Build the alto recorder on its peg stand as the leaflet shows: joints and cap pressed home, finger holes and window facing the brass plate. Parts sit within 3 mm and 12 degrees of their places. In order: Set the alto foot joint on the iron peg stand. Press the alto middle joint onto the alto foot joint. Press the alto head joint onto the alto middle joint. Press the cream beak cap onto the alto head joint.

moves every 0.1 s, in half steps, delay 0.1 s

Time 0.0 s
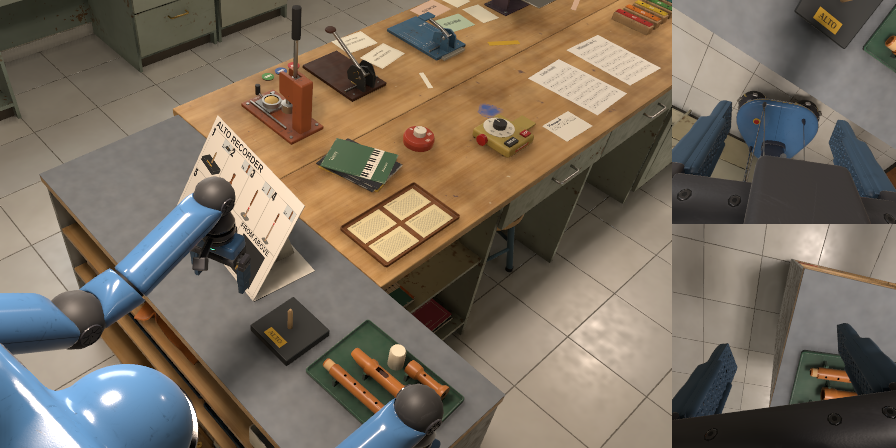C545 R541797383500600500410500543094e478763340 L452779479500600500590500457094e401739420

hold
B502500504
B506500514
B511500528
B515500541
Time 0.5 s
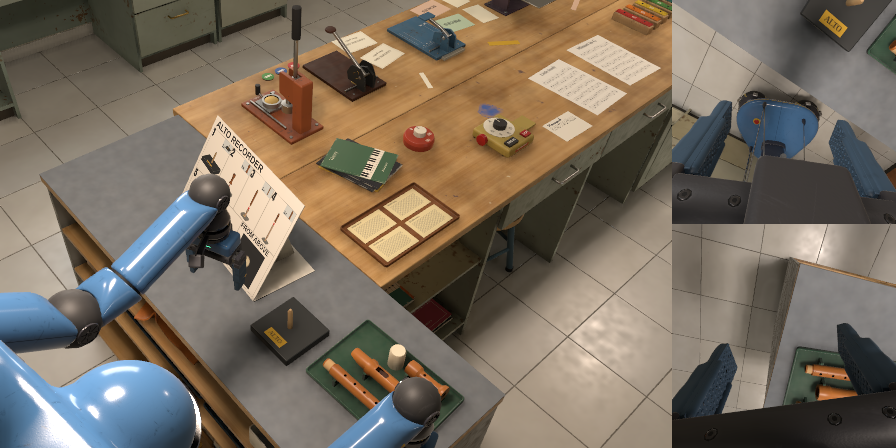C545 R540797388500600500408500540094e478763343 L449779481500600500592500460094e399738421

B520500553
B524501561
L498502504 B526501567
B527501571
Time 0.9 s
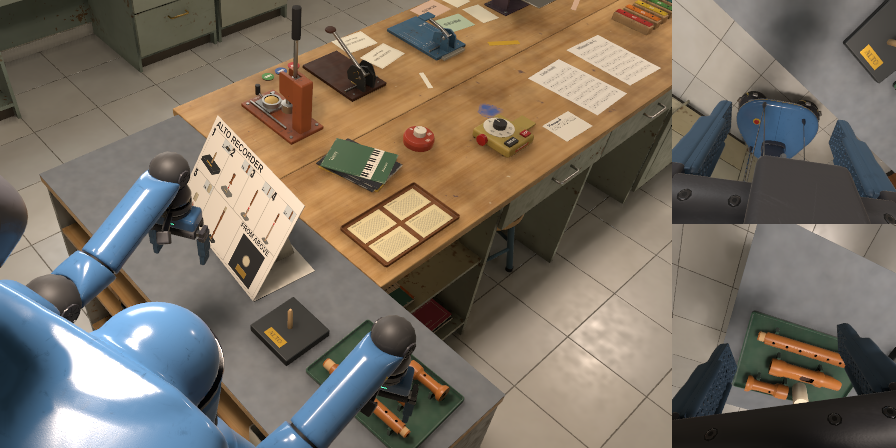C545 R531797421500600500403500524094e478763363 L426779497500600500597500476094e388739429

B527501571
B526501569
B523500563
B520500555
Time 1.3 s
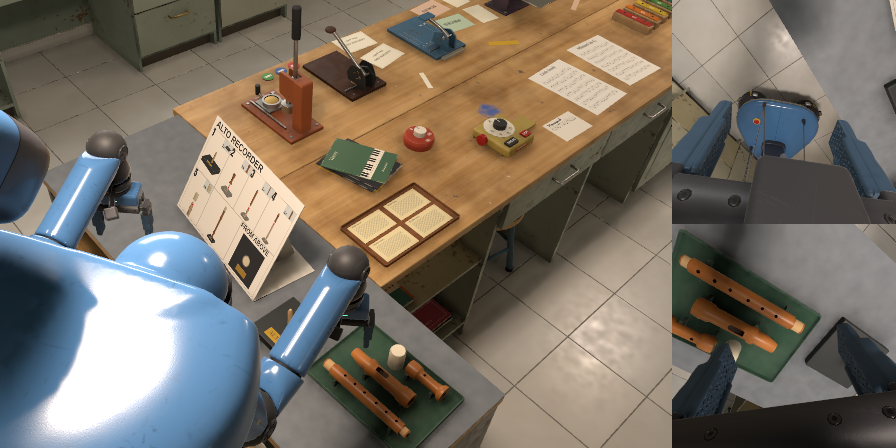C545 R512797460500600500400500502094e473763391 L393780511500600500600500497094e371738436

B517500544
B512500531
B507500517
hold
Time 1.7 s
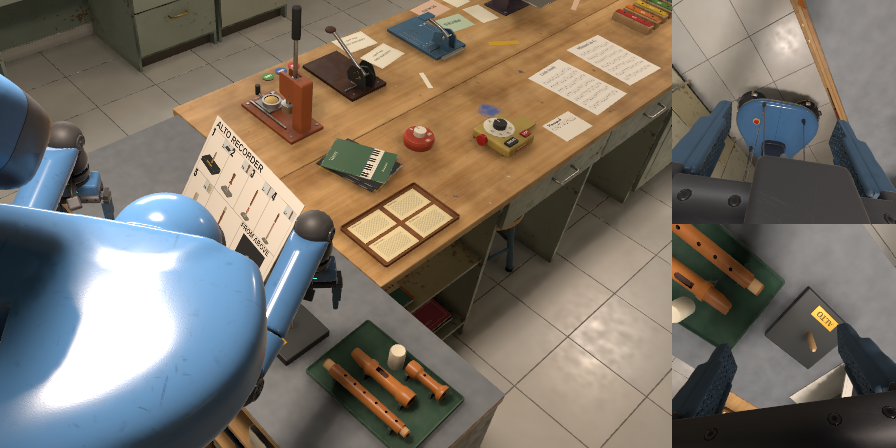C545 R498798479500600500400500490094e467763408 L373780515500600500600500509094e360738438

hold
hold
hold
hold
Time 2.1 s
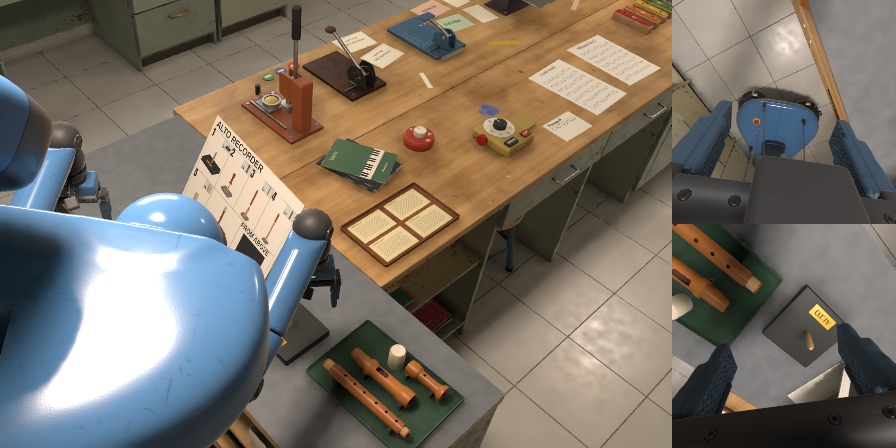C545 R498797479500600500400500490094e466763410 L373779515500600500600500510094e359738438

hold
hold
hold
hold
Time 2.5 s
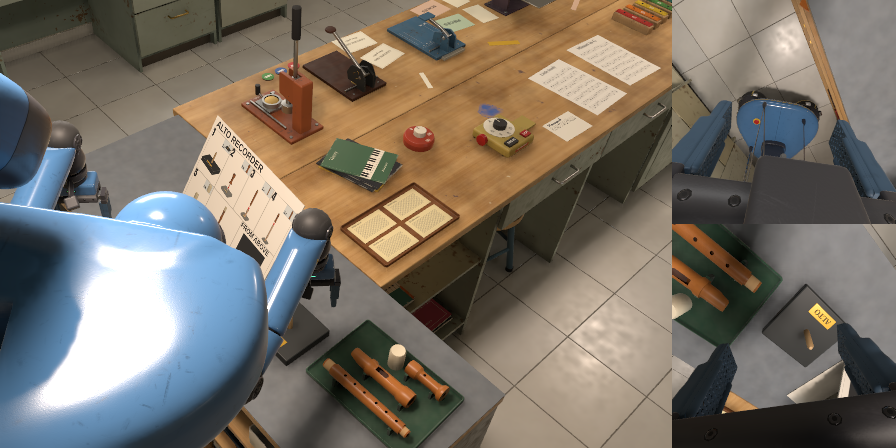C545 R498797479500600500400500490094e466763410 L373780515500600500600500510094e359738438

R508500496500508500460
R516502496500516500460
R522504497500522500460
R528504497500528498500
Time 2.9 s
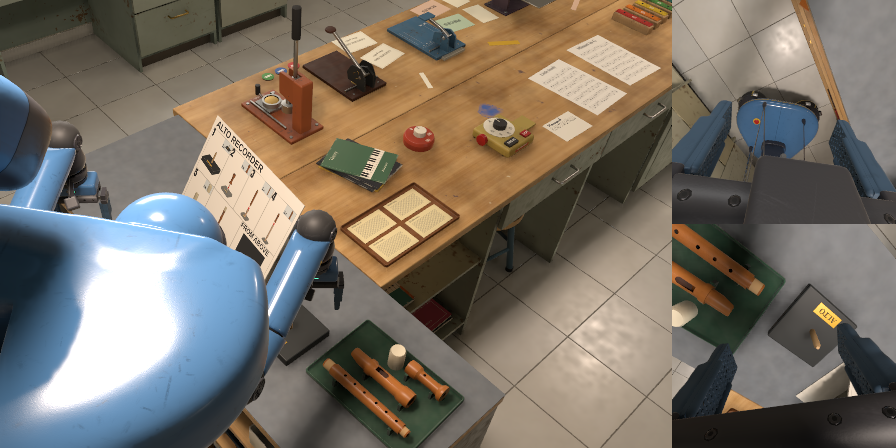C545 R500798478500600500400500498094e467763410 L373779515500600500600500510094e359738438

R532506495500532498500
R534506495500534498500
R536506493502536498500
R536506493502536500473
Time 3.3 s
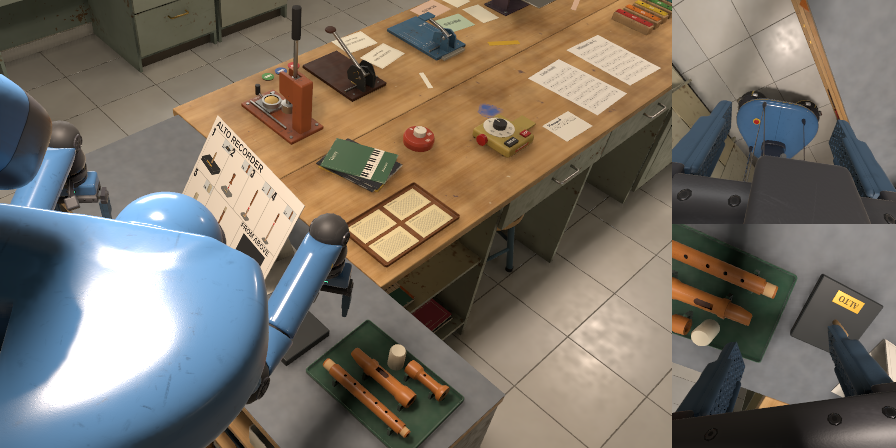C545 R508799477501600500403501523071e469762410 L373779515500600500600500510094e359738438

R536506493500536500500
R536506493500536498500
R536506493500538498500
R536504493500538498500
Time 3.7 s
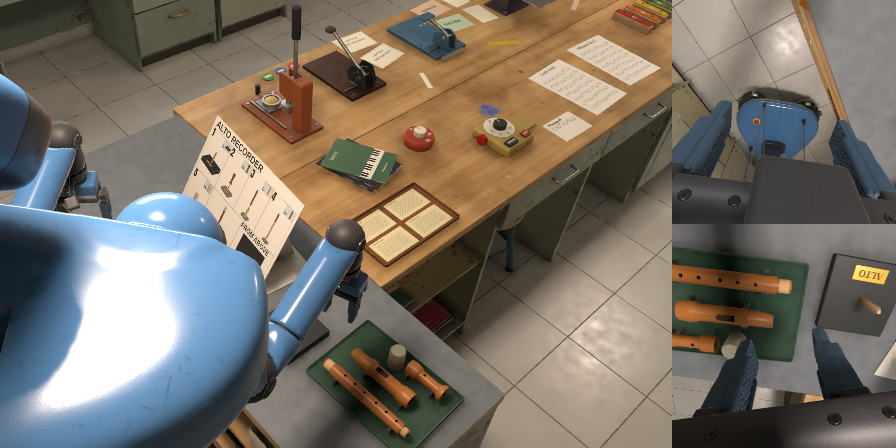C545 R516801476501600500413501550051e472761411 L373779515500600500600500510094e359738438

R536506493500536498500
R536506493500536498500
R536506491500536500500
R536506493500536500500
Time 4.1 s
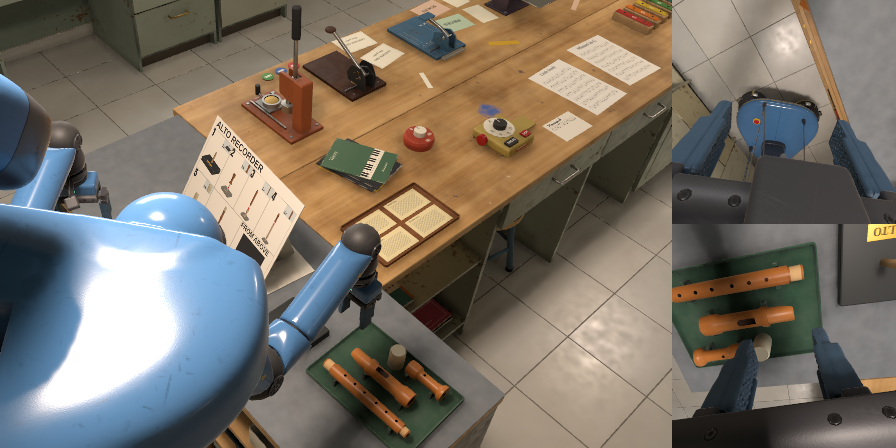C545 R524802474502600499431502573051e475760412 L373779515500600500600500510094e359738438

R536506493500536498500
R536506493500536498500
R536504491502536498500
R536504491502536498500
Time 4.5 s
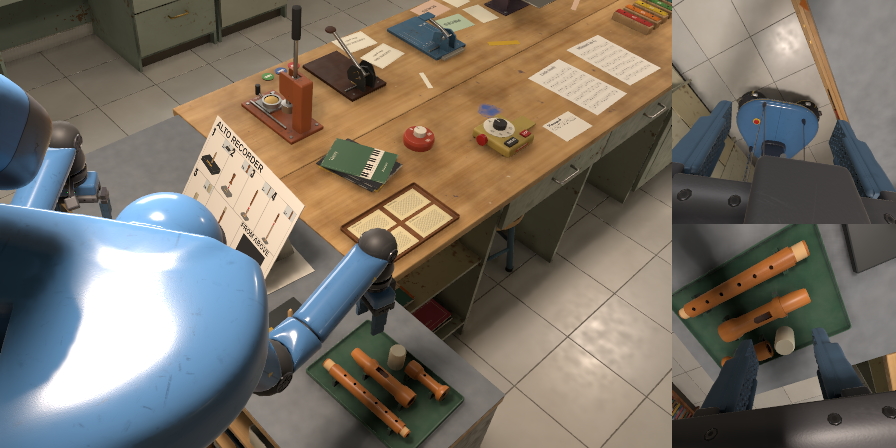C545 R532804473503600499454502589051e479759413 L373779515500600500600500510094e359739438

R536506491500536498500
R536506491500536498500
R538504491500536498500
R536504491500536500500
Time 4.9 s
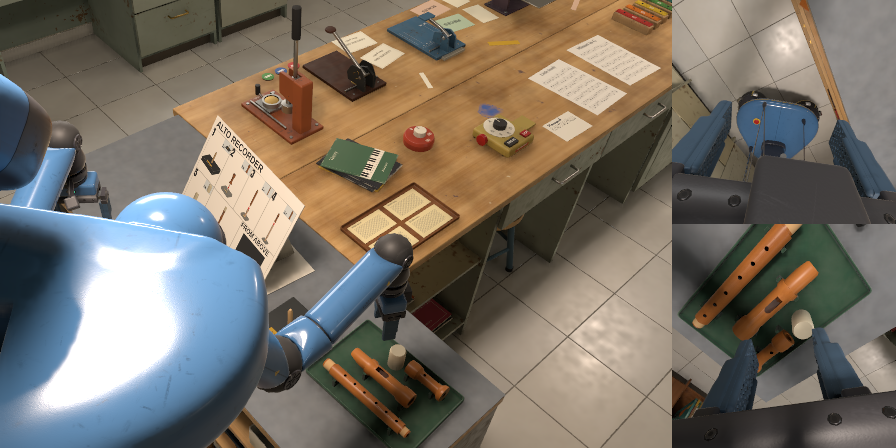C545 R540805470503600498481502598051e483757414 L373779515500600500600500510094e359738438

R536504493500536500500
R536506491500536498500
R536506491500536498500
R536504491502536498500
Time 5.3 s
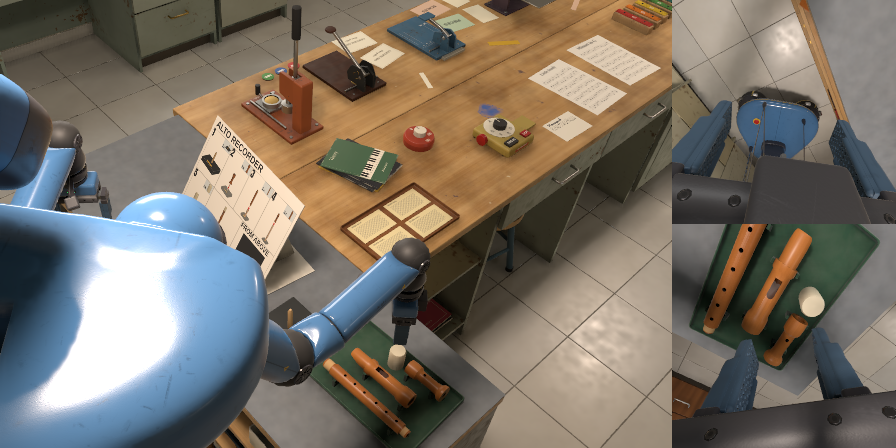C545 R549807469503600497509502600051e488755416 L373779515500600500600500510094e359738438

R536504491502536498500
R536504489500536498500
R536504491500536498500
R536504491500536498500
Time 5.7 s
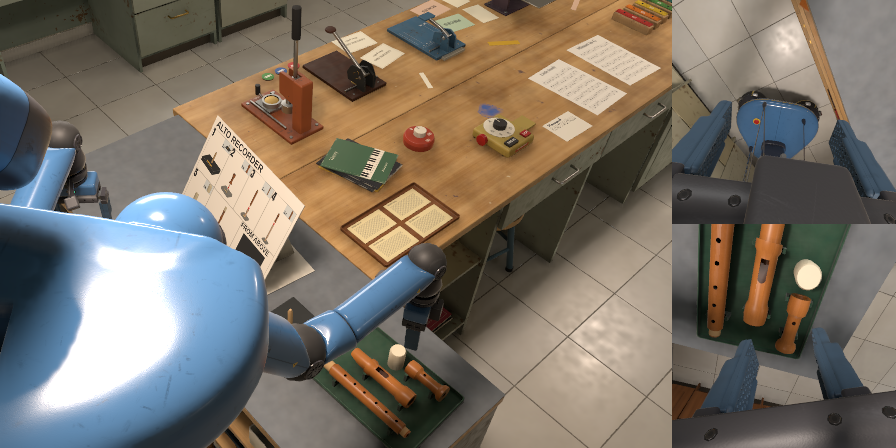C545 R557808467504600497537502593051e493752417 L373779515500600500600500510094e359738438

R534506491500534498500
R532504491502534498500
R528502491502530498500
R524502493500526500500
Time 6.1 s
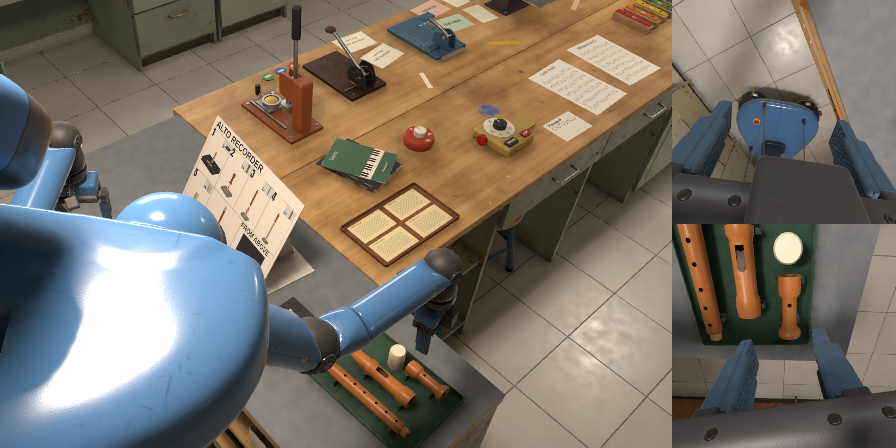C545 R564809465504600497560500580051e498748418 L373779515500600500600500510094e359739438

R520502495500520500500
R514500496500514498500
R506500496500508498500
hold
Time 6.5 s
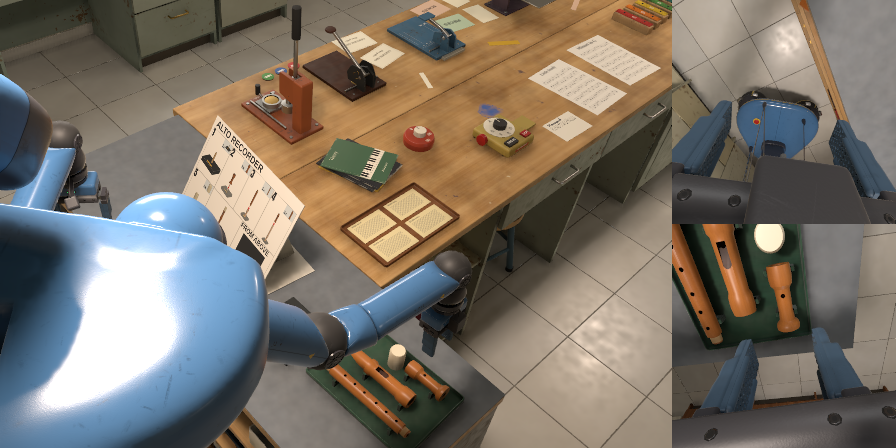C545 R568810463504600496571500571051e502746418 L373779515500600500600500510094e359738438

hold
hold
R500504500 L500504500
R500516500e500516500 L500516500e500516500
R500530500e500534500 L500530498e500534500
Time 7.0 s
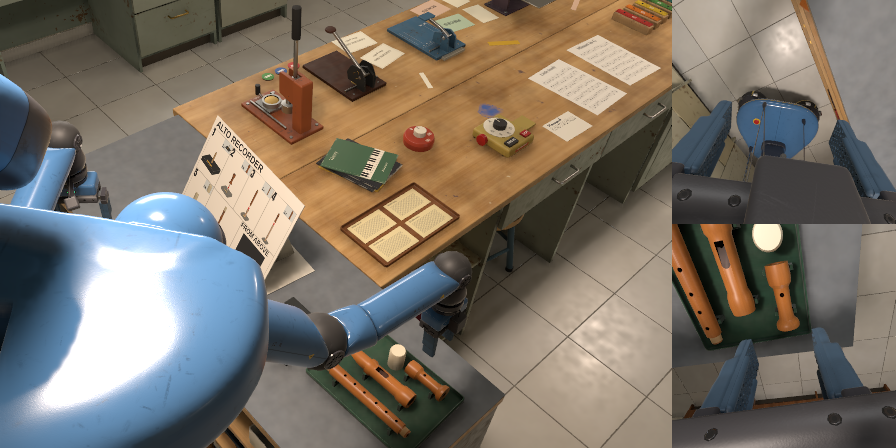C545 R568810463504600496571500570051e502746418 L373780515500600500600500510094e359738438

R500544500e500542500 L500544498e500544500
R500552502e502540500 L500552502e500542498
R500548500e502538500 L500548500e500542498
R500538500e500540500 L500538500e500540500
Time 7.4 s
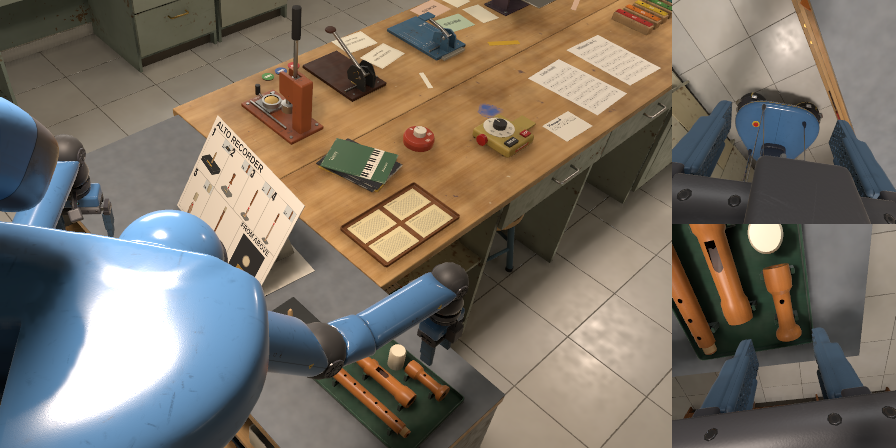C545 R568819463504600496571500570051e502754418 L373789515500600500600500510094e359747438

R500536498e500542500 L500536500e500540500
R498540498e500540500 L500538498e500540500
R498538500e500538500 L500536498e500538500
R500526500e500538500 L500526500e500536502
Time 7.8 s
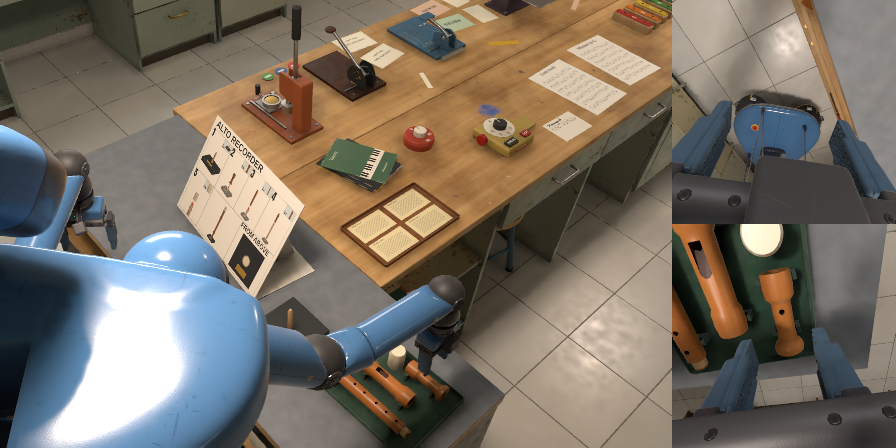C545 R568829463504600496571500570051e502763418 L373798515500600500600500510094e359756438

Re500526498 L500512500e500524502
hold
L498498500
hold
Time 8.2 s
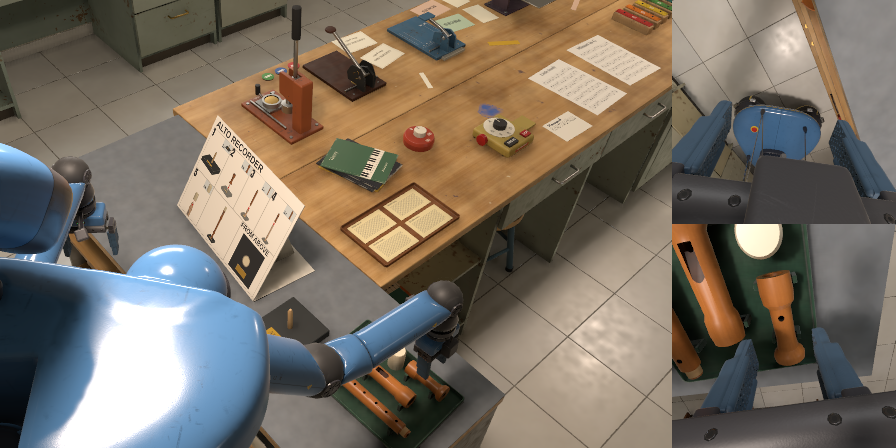C545 R568832464504600496571500570051e502768418 L373802515500600500600500510094e359761438

hold
R498528502
R498554502500500502500
R500562500
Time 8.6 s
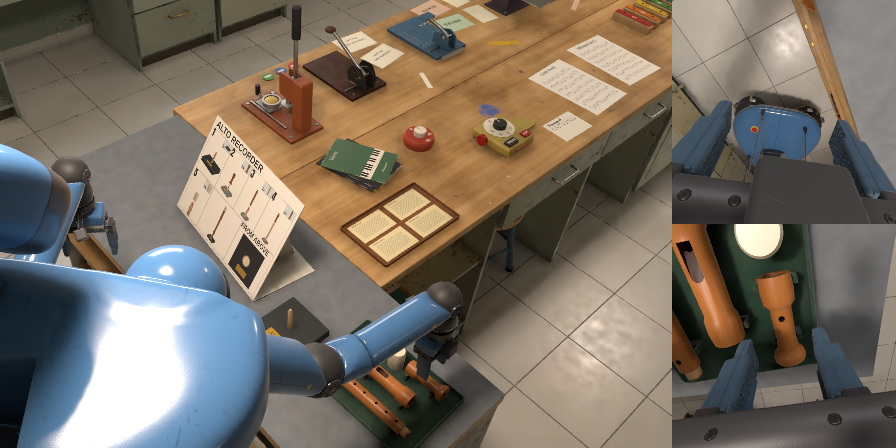C545 R568834463504600496571500570051e502768418 L373802515500600500600500510094e359761438

R502558500
R500550498
R500534498
R500518498
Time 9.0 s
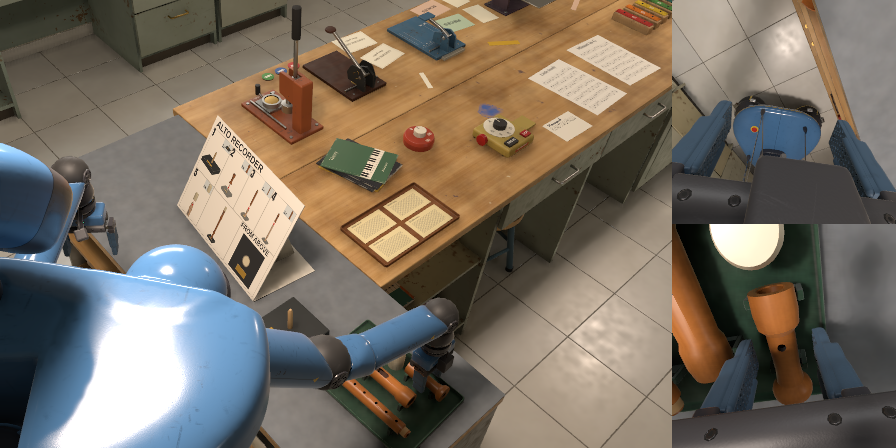C545 R568847464503600496571501570051e505764421 L373802515500600500600500510094e359761438

hold
hold
R498500500502500500460
R498500500502500500460
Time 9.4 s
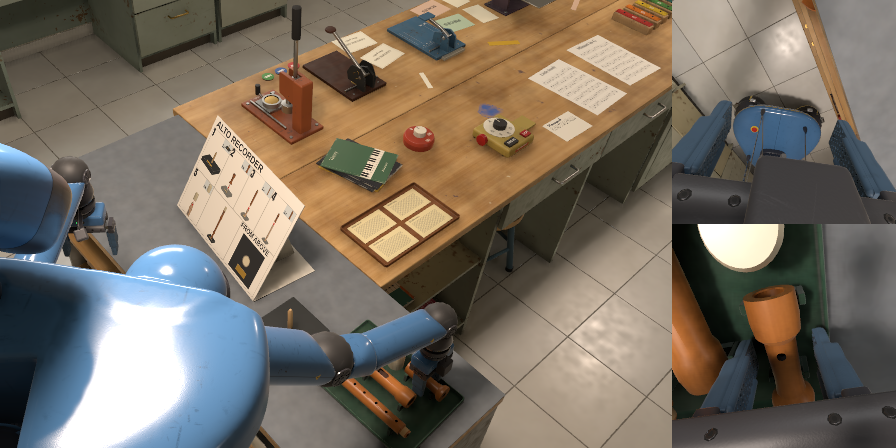C545 R568850463503600496571501570051e506763421 L373802515500600500600500510094e359761438

R500500500500500500460
R500498500500500500460
R500498500500500500470
hold
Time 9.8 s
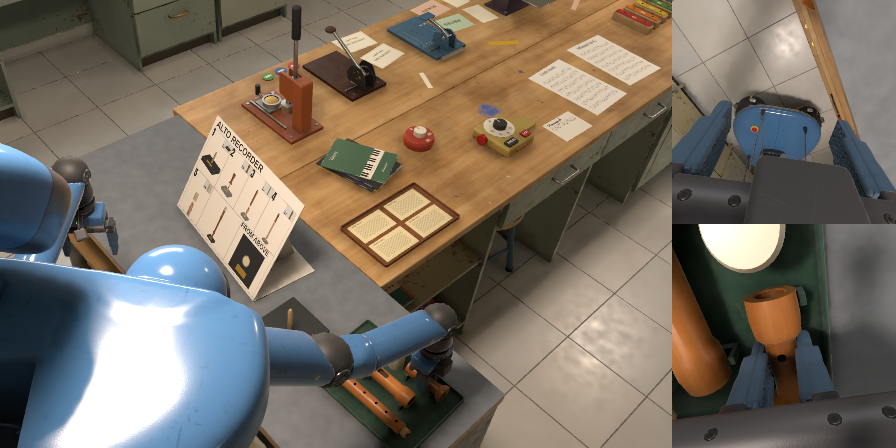C545 R568850463503600497571500570024e506764421 L373802515500600500600500510094e359761438

hold
hold
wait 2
R500476500
R500452500498498500500
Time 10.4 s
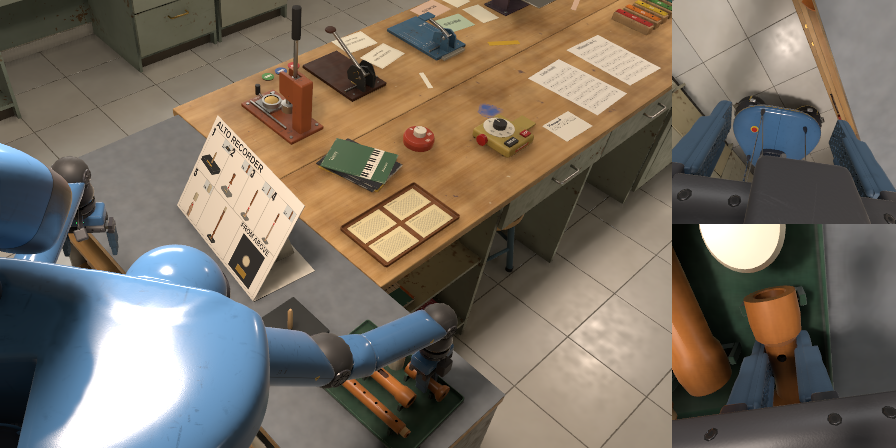C545 R568849463503600497571500570024e506764421 L373802515500600500600500510094e359761438

R496446498492492500500
R490448498484484498500
R488456500478478497500
R486466498474474499500 L500500500
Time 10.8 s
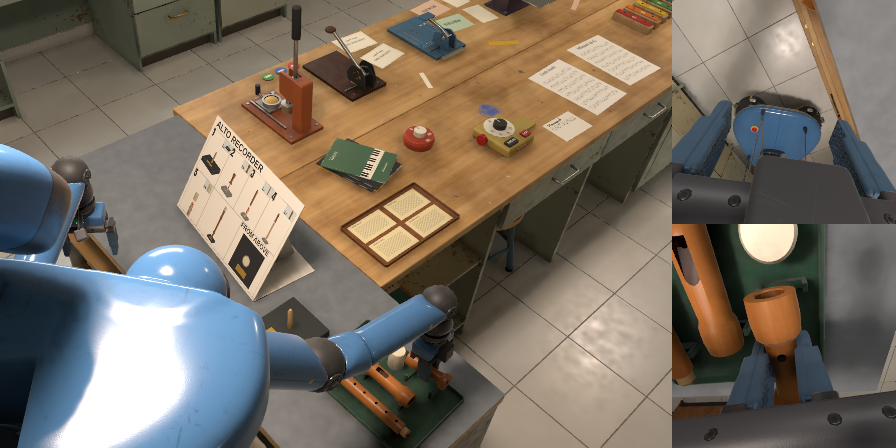C545 R567837463505599489565505576024e502767420 L373802515500600500600500510094e359761438

R486470498474474499500
R488470498474474499500
R488470498472474497500
R486470500472474497500
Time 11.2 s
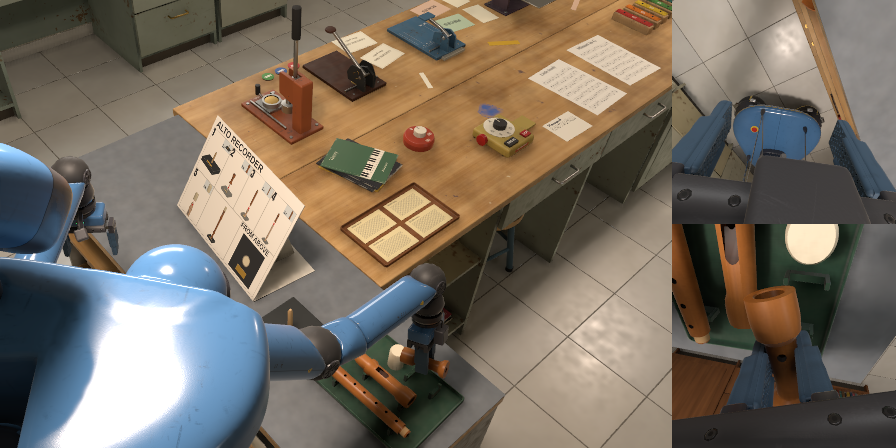C545 R564831463510595471548521585024e500765425 L373802515500600500600500510094e359761438

R484470500472474499500
R486470500472474499500
R486470502472476497500
R486470502472476497500
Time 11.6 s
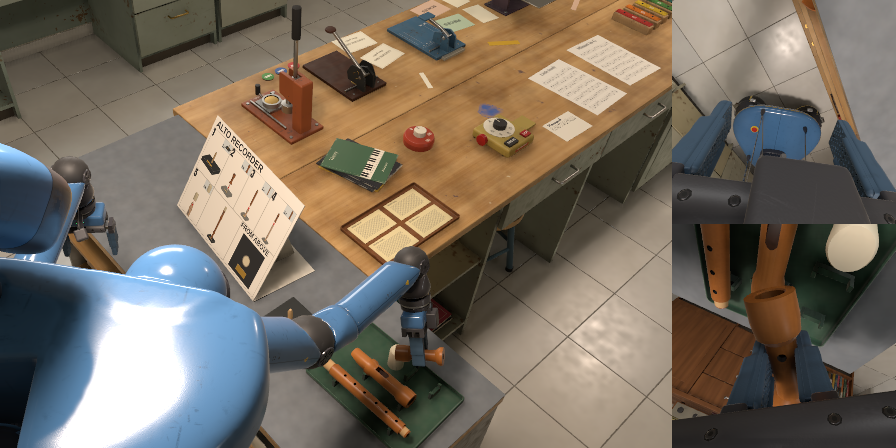C545 R561824463519587454531539587024e497764430 L373802515500600500600500510094e359761438

R486468502472476499500
R484468504472476499500
R484468506472476499500
R482470504470476499500
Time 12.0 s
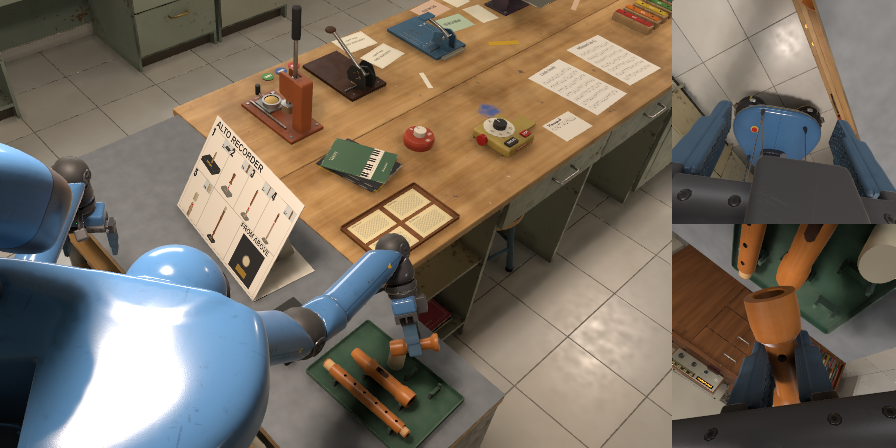C545 R558817464530575441515557581024e493763434 L373802515500600500600500510094e359761438

R482472504470476497500
R480474505470476497500
R480474507472478499500
R480474507472478499500
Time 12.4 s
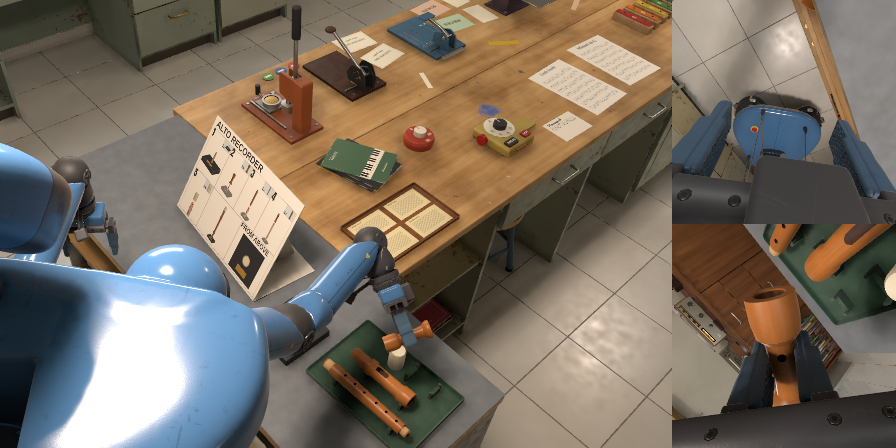C545 R554811465542560432502574567024e488764437 L373802515500600500600500510094e359761438

R480476507470476499500
R478478507470476499500
R478480509472476497500
R478480509472476497500
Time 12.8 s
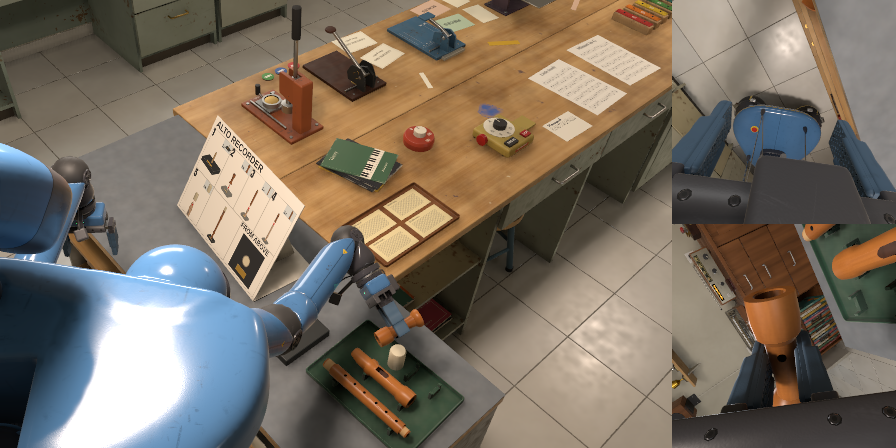C545 R549806467555544429492587548024e482766438 L373802515500600500600500510094e359761438

R476482509470476499500
R476482511470476499500
R476484513472476497500
R474486515472476497500
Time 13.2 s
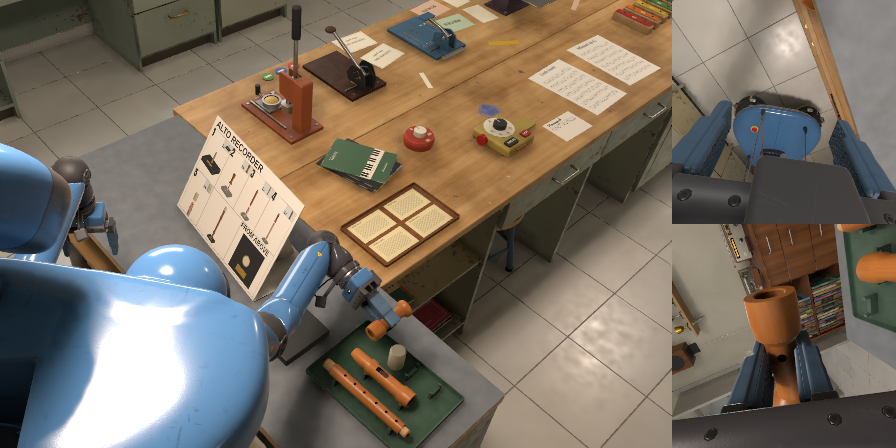C545 R544802470569528433485596526024e475770436 L373802515500600500600500510094e359761438

R472488515472476497500
R472488515472476497500
R472488515472476497500
R469488519472476495500
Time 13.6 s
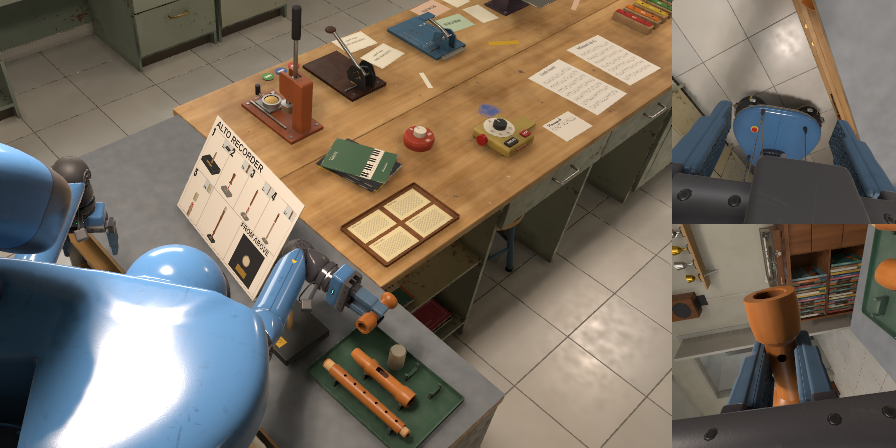C545 R537799474581514443485599501024e469774433 L373802515500600500600500510094e359761438

R467490519472476495500
R467490519472476497500
R467490519472476497500
R465492521472474495500
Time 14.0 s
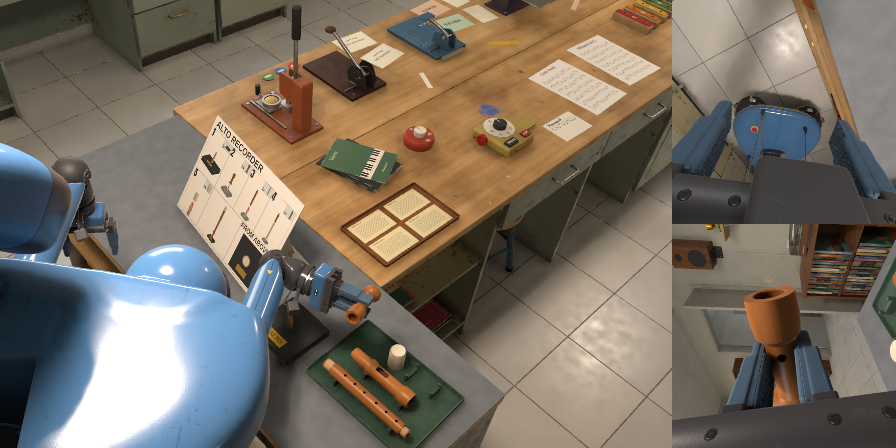C545 R530797478590501457489597478024e463778427 L373802515500600500600500510094e359761438

R465494521472474495500
R465494519472476495500
R465496519472476495500
R467498521472476497500
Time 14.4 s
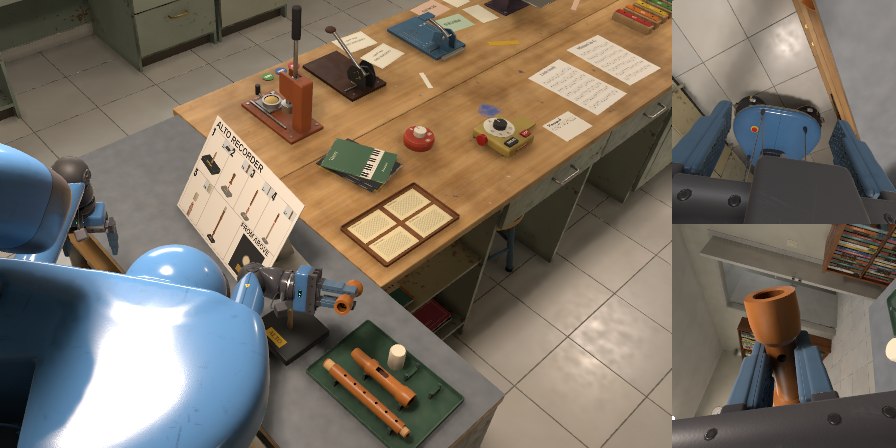C545 R522796483597491477498590456024e458782420 L373802515500600500600500510094e359761438

R467500521472478497500
R467500519470478497500
R469502519470476497500
R471504519470478497500
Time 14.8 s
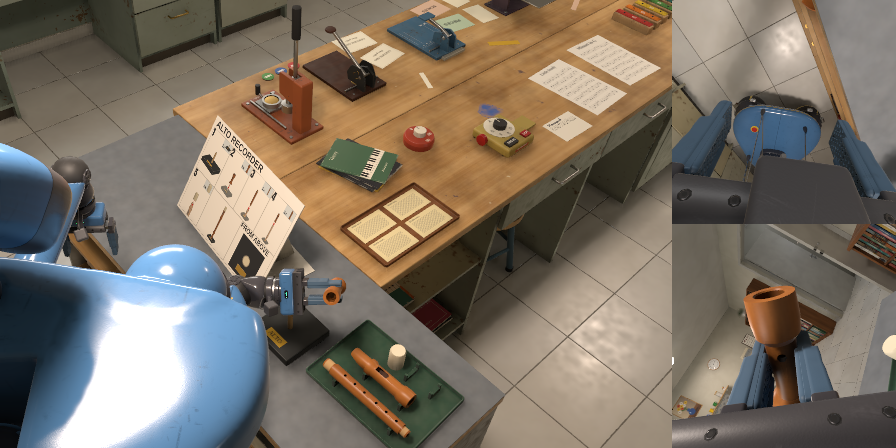C545 R515796488599486497509577437024e455785413 L373802515500600500600500510094e359761438

R472506517470478495500
R472508517470478497500
R473512519470478497500
R475512519470478497500
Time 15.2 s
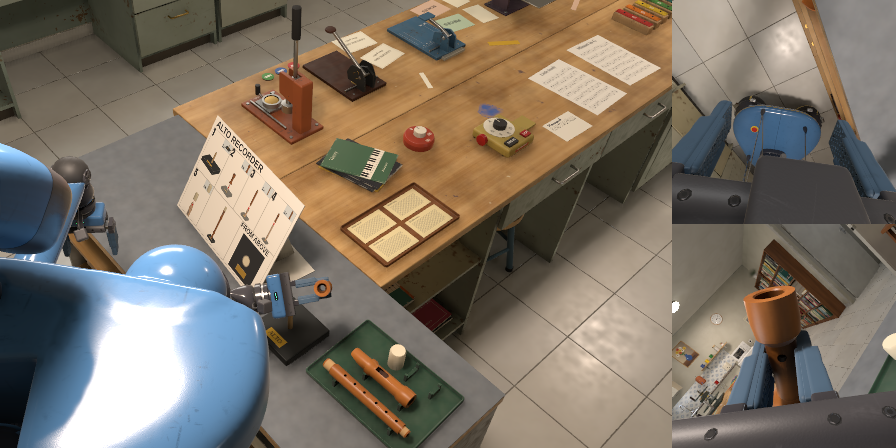C545 R509798492597485517522560424024e454787405 L373802515500600500600500510094e359761438

R476514517470480497500
R476516515470480497500
R476518515470478495500
R476518515470478495500
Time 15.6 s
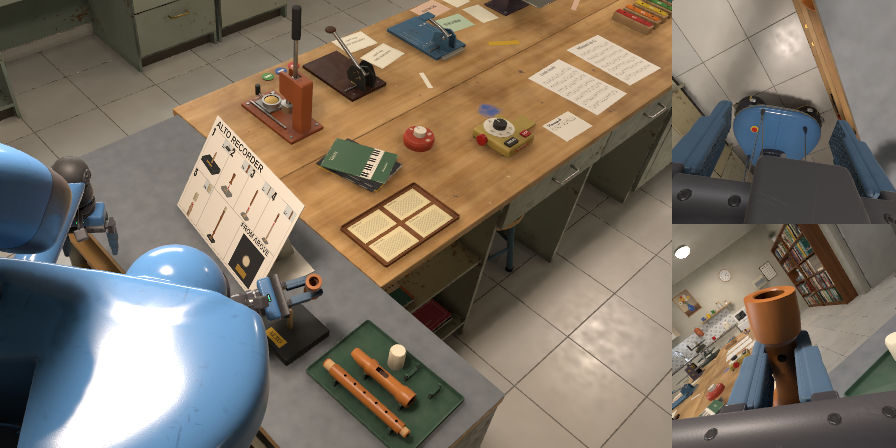C545 R503801496593489535536541416024e453789398 L373802515500600500600500510094e359761438

R474518515470478495500
R472520515470476495500
R472522513472476493500
R474524511474478493500
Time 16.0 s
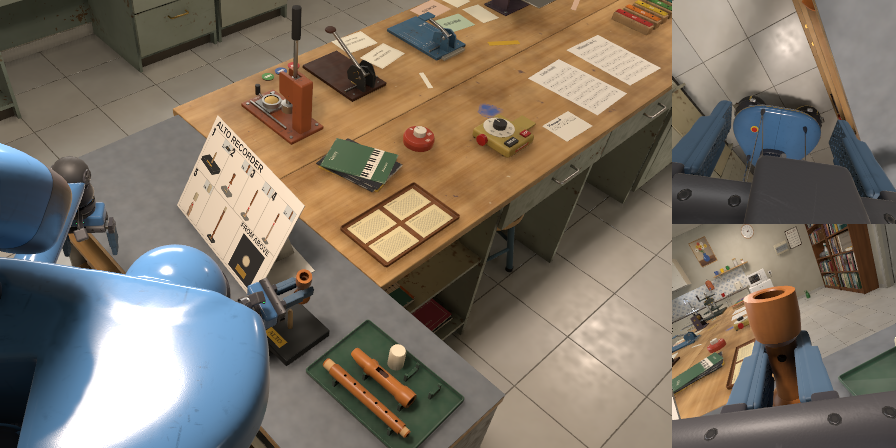C545 R497806500585496553553519417024e453790392 L373802515500600500600500510094e359761438

R476524511476480493500
R478524509480482495500
R482526506486486496500
R488526504490490498500
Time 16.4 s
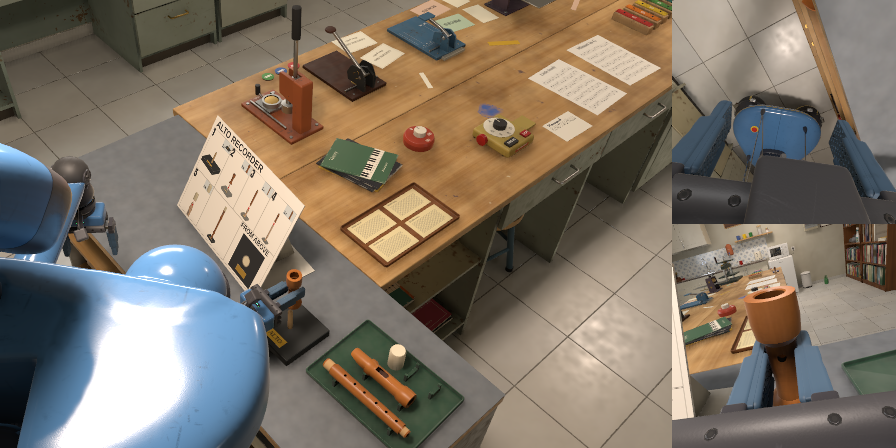C545 R492811502576502565565503424024e454790387 L373802515500600500600500510094e359761438

R494516502494494500500
R498504500
hold
hold
R500504498
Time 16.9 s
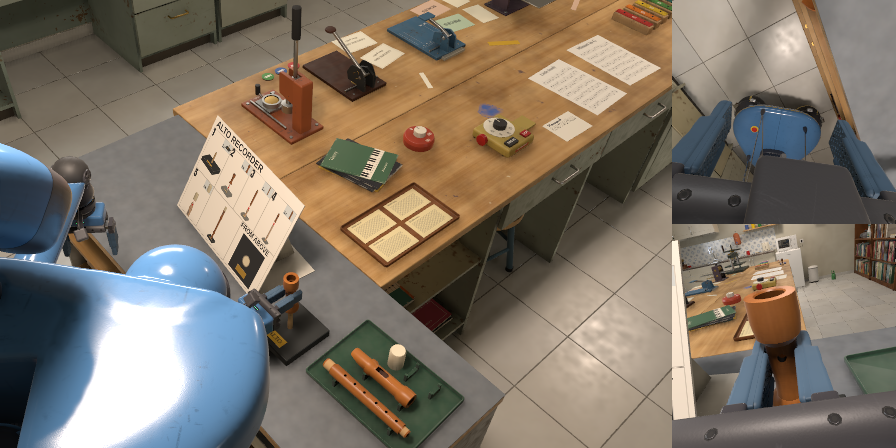C545 R491815502574505567567500426024e454790386 L373802515500600500600500510094e359761438

R500508498
R500510500
R500510500
R500512498
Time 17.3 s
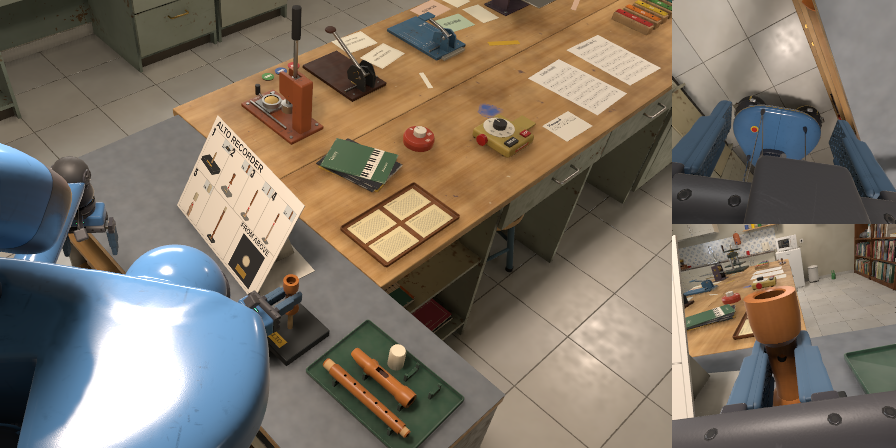C545 R491816502574504567567500426024e454790386 L373802515500600500600500510094e359761438

R500514498
R500522500
R500530500
R500536500
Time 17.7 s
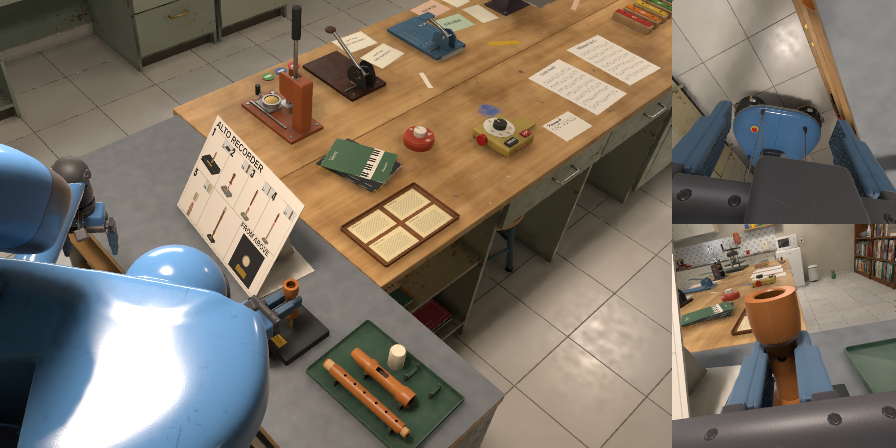C545 R491821502574504567567500426024e454790388 L373802515500600500600500510094e359761438

R500538500
R500536500
R500534500
R500530500
